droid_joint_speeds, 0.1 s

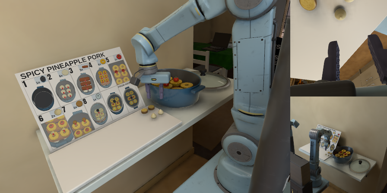R joints -10 0 7 117 -16 77 48, 376 113 117, -6 7 -100, -82 -58 1, 38. Torso joints 354. Camera -124 479 432, 73 -50 -46, -61 -79 -11

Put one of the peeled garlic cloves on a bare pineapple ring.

[0.00, 0.02, 0.00, 0.03, 0.02, -0.06, 0.01, 0.48, 0.000]
